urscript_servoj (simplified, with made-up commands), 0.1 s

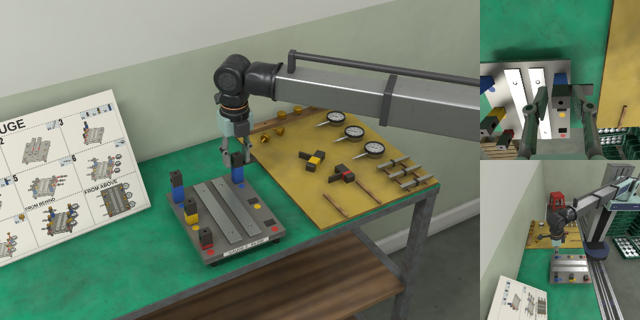R joints 47 91 205 205 0 -91 -136, 638 -641 114, 0 0 -100, -100 2 0, 38. Torso joints 702. Base. Camera 1103 341 926, -35 -72 -60, -89 45 -3
servoj([0.8285, 1.5817, 0.205, 0.205, -0.0005, -1.5797, -2.3782])
rq_move(154)
set_torso([0.702])
set_base([0.000, 0.000, 0.0000])

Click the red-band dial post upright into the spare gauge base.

servoj([0.8285, 1.5979, 0.205, 0.205, -0.0004, -1.5957, -2.3783])
